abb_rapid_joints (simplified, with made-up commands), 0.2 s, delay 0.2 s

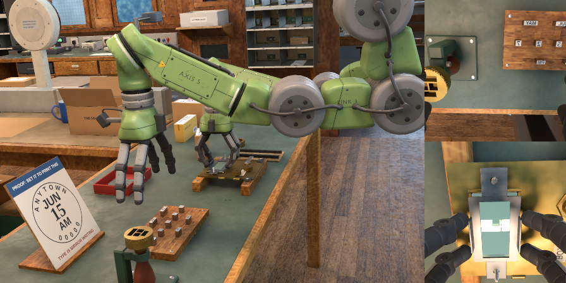R joints -2 -14 67 53 130 135 -49, 500 -179 55, 0 0 -100, -100 -1 0, 49, tips 18 -32 147, 18 33 147, -18 32 147, -18 -32 146. L joints 12 -16 93 41 75 -165 153, 483 285 185, 0 0 -100, 0 -100 0, 126, tips 18 74 147, 18 -74 147, -18 -74 147, -18 74 147. Torso joints 803. Base. Camera 55 1064 535, 33 -89 -30, -94 -33 -7
T_ROB_R: MoveAbsJ [-2.4,-14.1,67.4,53.3,129.5,135.4,-48.6], v10, fine, tool0;
T_ROB_R: g_MoveTo 48.6;
T_ROB_R: Set_thumb [18.2,-32.1,146.6];
T_ROB_R: Set_index [18.4,32.6,146.5];
T_ROB_R: Set_middle [-18.4,32.4,146.5];
T_ROB_R: Set_ring [-18.4,-32.3,146.3];
T_ROB_L: MoveAbsJ [12.2,-16.3,93.3,41.3,74.8,-164.6,152.6], v10, fine, tool0;
T_ROB_L: g_MoveTo 126.1;
T_ROB_L: Set_thumb [18.4,74.0,146.6];
T_ROB_L: Set_index [18.4,-74.1,146.5];
T_ROB_L: Set_middle [-18.4,-74.1,146.5];
T_ROB_L: Set_ring [-18.4,74.1,146.5];
Set_torso [803.2];
Set_base [0.0,0.0,0.0];

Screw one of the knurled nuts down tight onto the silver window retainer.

T_ROB_R: MoveAbsJ [-2.6,-15.2,72.0,52.2,126.4,139.7,-51.5], v100, fine, tool0;
T_ROB_R: g_MoveTo 54.5;
T_ROB_R: Set_thumb [18.2,-35.1,146.6];
T_ROB_R: Set_index [18.4,35.5,146.5];
T_ROB_R: Set_middle [-18.4,35.4,146.5];
T_ROB_R: Set_ring [-18.4,-34.3,146.3];
T_ROB_L: MoveAbsJ [12.2,-16.4,93.3,41.4,74.9,-164.7,152.7], v10, fine, tool0;
Set_base [0.1,0.0,0.0];
